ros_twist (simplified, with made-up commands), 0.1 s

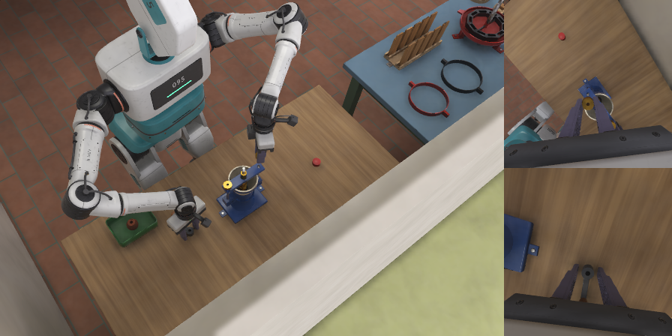R 404 -216 16, 0 0 -100, 3 -100 0, 46. L 450 67 268, 0 0 -100, 81 -58 0, 26. Base. Camera 942 -532 1546, -32 37 -87, 70 71 4

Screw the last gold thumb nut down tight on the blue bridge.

right_twist: {linear: {x: 0.000, y: 0.000, z: 0.000}, angular: {x: 0.00, y: 0.00, z: 0.00}}
right_gripper: {position: 0.046}
left_twist: {linear: {x: 0.000, y: 0.000, z: -0.034}, angular: {x: 0.00, y: 0.00, z: 0.00}}
left_gripper: {position: 0.000}
cmd_vel: {linear: {x: 0.000, y: 0.000}, angular: {z: 0.00}}
